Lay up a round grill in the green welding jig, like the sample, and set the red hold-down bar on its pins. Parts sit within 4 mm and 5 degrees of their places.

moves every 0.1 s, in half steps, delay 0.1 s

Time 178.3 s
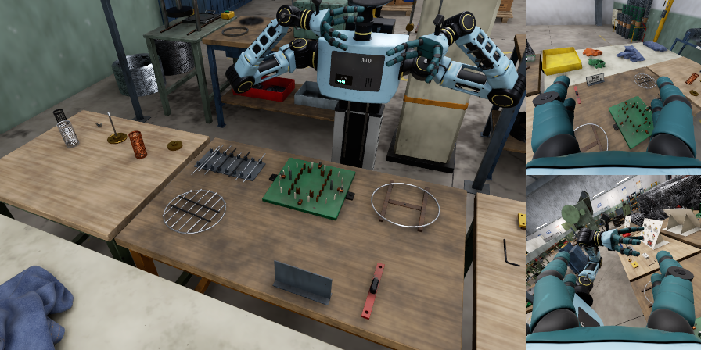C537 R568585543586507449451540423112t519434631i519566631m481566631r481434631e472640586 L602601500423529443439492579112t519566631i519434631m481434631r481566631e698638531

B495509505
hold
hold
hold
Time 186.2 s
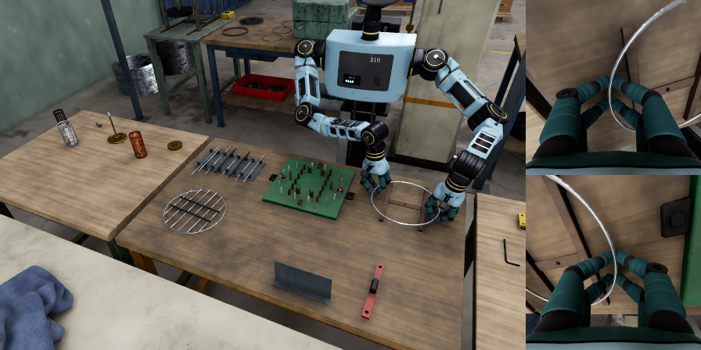C537 R589709494513599489424517563000t519496629i519507630m481507630r481496630e536670561 L629710461486598512424482562000t519504630i519489630m481489630r481504629e680658518

R477432515500504500500t500508496i500485492m500485492 L472430512500504498500m500516492r500486492
R453432527500506500500e477508507 L447432520500506500500i500513494r500488494
R428446537500506500500e464524521 L420446528500506500500
R412462545500506500500i500486492 L403462534500506500500t500492496
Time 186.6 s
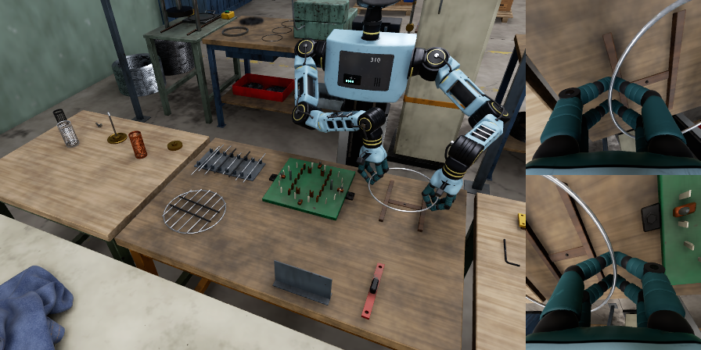C537 R584698497513598488426518565000t519497629i519504629m481504629r481496629e534670560 L623698463487598512425482564000t519502629i519493629m481493629r481501628e679656516

R402480549502508502500 L396476538500508500500m500514493r500487493
R401490551502508502500 L394488540500508500500
R401496551502508502500 L394494540500508500500t500490495m500514493
R403498551502506502500 L392496541500506500500t500490495i500515493
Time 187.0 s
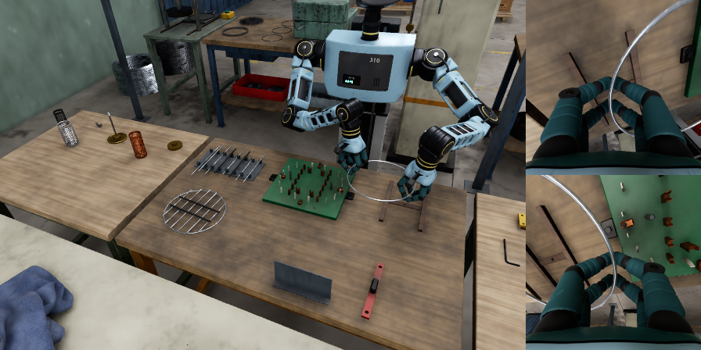C537 R568694505513598487429518568000t519497629i519504629m481505630r481496629e524676567 L604695469488599512428483567000t519503629i519493629m481494629r481501628e669657512

R401500551502506502500e431514550 L392498541500506502500t500493497i500511495m500509496r500492496e429496483
R400500549502506502500e428506553 L392498541500508502500t500499500i500501499m500499500r500502500
R400500549502508500500e427502558 L393498543500508500500t500501500i500499500m500498500r500503501
R400500549502508500500e432500561 L393498543500508500500m500498500r500503500
